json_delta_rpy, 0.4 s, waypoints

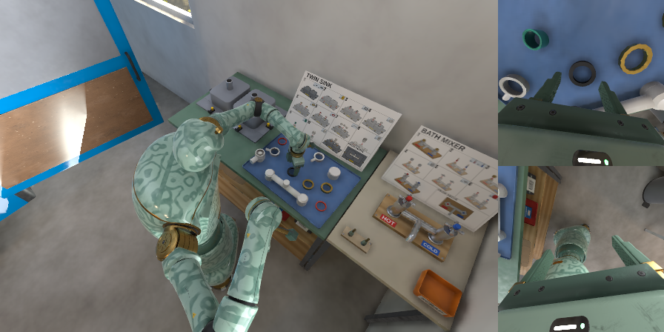R 366 -189 292, 0 0 -100, 0 -100 0, 110. L 502 271 51, 0 0 -100, 27 -96 0, 71. Base. Camera 367 -426 1067, -8 56 -83, 100 10 -3

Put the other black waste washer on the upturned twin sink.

{"right": {"position": {"x": -0.2, "y": 0.1, "z": 0.0}}, "left": {"position": {"x": 2.4, "y": -2.3, "z": -33.9}, "rotation": {"roll": 0.0, "pitch": -0.2, "yaw": -0.2}}}
